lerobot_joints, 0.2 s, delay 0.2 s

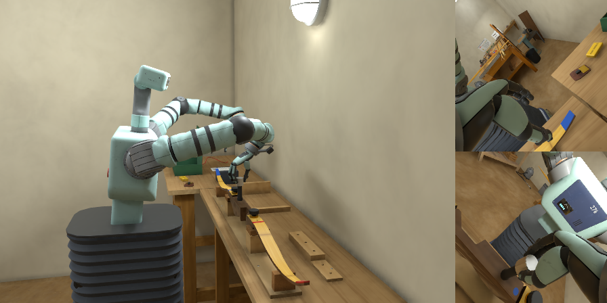R joints 111 32 -93 78 -80 121 16, 412 -27 189, -1 0 -100, -99 -10 1, 22, tips 10 22 104, 19 55 105, 4 58 105. L joints 116 83 -120 78 -120 149 -54, 410 476 218, 1 0 -100, 100 -1 1, 58, tips 13 -4 105, 17 -74 105, 3 -75 106. Torso joints 248. Base. Camera 88 -1505 583, 18 97 -18, 98 -19 -1
{"right_j1.pos": 110.8, "right_j2.pos": 32.1, "right_j3.pos": -93.0, "right_j4.pos": 78.0, "right_j5.pos": -79.6, "right_j6.pos": 121.5, "right_j7.pos": 15.8, "right_grip.pos": 27, "right_thumb_x.pos": 9.7, "right_thumb_y.pos": 22.2, "right_thumb_z.pos": 104.0, "right_index_x.pos": 19.0, "right_index_y.pos": 55.1, "right_index_z.pos": 105.3, "right_middle_x.pos": 3.7, "right_middle_y.pos": 57.6, "right_middle_z.pos": 105.1, "left_j1.pos": 116.4, "left_j2.pos": 83.4, "left_j3.pos": -120.5, "left_j4.pos": 77.9, "left_j5.pos": -119.6, "left_j6.pos": 149.2, "left_j7.pos": -54.1, "left_grip.pos": 72, "left_thumb_x.pos": 13.0, "left_thumb_y.pos": -3.7, "left_thumb_z.pos": 104.6, "left_index_x.pos": 17.2, "left_index_y.pos": -74.1, "left_index_z.pos": 105.2, "left_middle_x.pos": 3.0, "left_middle_y.pos": -74.9, "left_middle_z.pos": 105.7, "t1.pos": 247.8, "forward.pos": 0.0, "left.pos": 0.0, "turn_left.pos": 0.0}

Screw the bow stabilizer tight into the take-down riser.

{"right_j1.pos": 109.7, "right_j2.pos": 33.3, "right_j3.pos": -91.3, "right_j4.pos": 79.0, "right_j5.pos": -78.0, "right_j6.pos": 118.4, "right_j7.pos": 22.9, "right_grip.pos": 0, "right_thumb_x.pos": 21.4, "right_thumb_y.pos": 43.3, "right_thumb_z.pos": 97.7, "right_index_x.pos": 17.0, "right_index_y.pos": 42.1, "right_index_z.pos": 100.2, "right_middle_x.pos": 4.0, "right_middle_y.pos": 47.8, "right_middle_z.pos": 101.2, "left_j1.pos": 116.3, "left_j2.pos": 83.4, "left_j3.pos": -120.5, "left_j4.pos": 77.7, "left_j5.pos": -119.5, "left_j6.pos": 149.1, "left_j7.pos": -54.4, "left_grip.pos": 72, "left_thumb_x.pos": 13.0, "left_thumb_y.pos": -3.7, "left_thumb_z.pos": 104.6, "left_index_x.pos": 17.2, "left_index_y.pos": -73.8, "left_index_z.pos": 105.1, "left_middle_x.pos": 3.0, "left_middle_y.pos": -75.0, "left_middle_z.pos": 105.7, "t1.pos": 247.8, "forward.pos": 0.0, "left.pos": 0.2, "turn_left.pos": 0.0}
